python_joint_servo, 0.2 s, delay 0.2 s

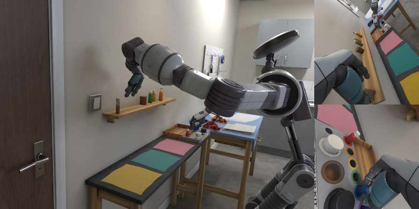R joints 89 82 -94 116 42 -29 12, 633 -426 869, 29 -26 -92, 75 66 4, 23, tips 21 34 154, 30 78 156, 6 78 155. L joints 117 75 -74 86 118 -79 -74, 706 518 1256, 36 6 -93, -17 99 0, 38, tips 21 -28 154, 30 -87 155, 6 -87 155. Torso joints 487. Base. Camera 51 1520 1437, 44 -88 -19, -89 -46 6
right.servo_j([1.559, 1.426, -1.637, 2.028, 0.733, -0.513, 0.205])
right.gripper.move(0.023)
right.move_thumb(0.021, 0.034, 0.154)
right.move_index(0.030, 0.078, 0.156)
right.move_middle(0.006, 0.078, 0.155)
left.servo_j([2.037, 1.308, -1.292, 1.496, 2.057, -1.376, -1.300])
left.gripper.move(0.038)
left.move_thumb(0.021, -0.028, 0.154)
left.move_index(0.030, -0.087, 0.155)
left.move_middle(0.006, -0.087, 0.155)
torso.move(0.487)
base.move(0.000, 0.000, 0.000)

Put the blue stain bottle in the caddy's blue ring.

right.gripper.move(0.040)
right.move_thumb(0.021, 0.026, 0.154)
right.move_index(0.030, 0.089, 0.155)
right.move_middle(0.006, 0.088, 0.155)
